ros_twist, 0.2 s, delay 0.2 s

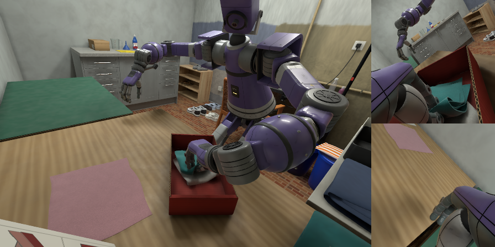R 498 -274 87, -1 -1 -100, 88 47 -2, 55, tips 15 12 124, 21 82 126, 4 82 125, -12 83 121. L 493 258 40, -6 -33 -94, 17 93 -34, 0, tips 15 -33 124, 22 -48 125, 4 -49 125, -12 -47 122. Base. Camera 793 562 406, -55 -70 -46, -81 58 8

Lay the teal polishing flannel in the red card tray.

right_twist: {linear: {x: 0.000, y: 0.000, z: 0.000}, angular: {x: 0.00, y: 0.00, z: 0.00}}
right_gripper: {position: 0.056}
right_thumb: {thumb_x: 0.000, thumb_y: 0.000, thumb_z: 0.000}
right_index: {index_x: 0.000, index_y: 0.000, index_z: 0.000}
right_middle: {middle_x: 0.000, middle_y: 0.000, middle_z: 0.000}
right_ring: {ring_x: 0.000, ring_y: 0.000, ring_z: 0.000}
left_twist: {linear: {x: 0.001, y: 0.005, z: 0.005}, angular: {x: 0.00, y: 0.00, z: 0.00}}
left_gripper: {position: 0.037}
left_thumb: {thumb_x: -0.005, thumb_y: 0.159, thumb_z: 0.020}
left_index: {index_x: 0.009, index_y: -0.148, index_z: 0.011}
left_middle: {middle_x: 0.000, middle_y: -0.133, middle_z: 0.006}
left_ring: {ring_x: -0.001, ring_y: -0.111, ring_z: -0.004}
cmd_vel: {linear: {x: 0.000, y: 0.000}, angular: {z: 0.00}}
